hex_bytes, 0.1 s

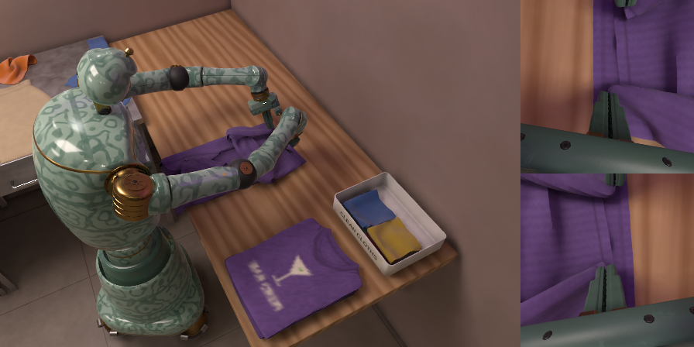R 53 1142 1096, -12 93 34, 75 -14 65, 2. L 1 1149 1216, 24 92 -29, -93 13 -35, 2. Base. Camera 1984, -3 77 64, 100 3 0

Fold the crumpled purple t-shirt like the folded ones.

7F083681879C80F85EFC98097F080E83480F7C7FFF800800800
